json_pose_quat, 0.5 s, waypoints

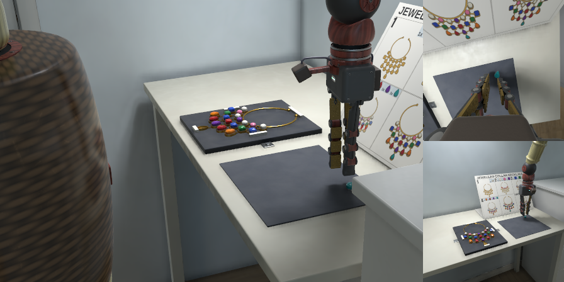R 619 -9 834, 0 1 -100, -34 -94 -1, 21. Camera 57 -674 1246, 39 83 -39, 89 -44 -6
{"arm": {"position": [0.619, -0.009, 0.834], "rotation": [0.005, -0.985, 0.171, -0.001], "gripper": 0.021}}

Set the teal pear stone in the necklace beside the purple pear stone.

{"arm": {"position": [0.623, -0.023, 0.830], "rotation": [0.000, -0.984, 0.178, -0.004]}}
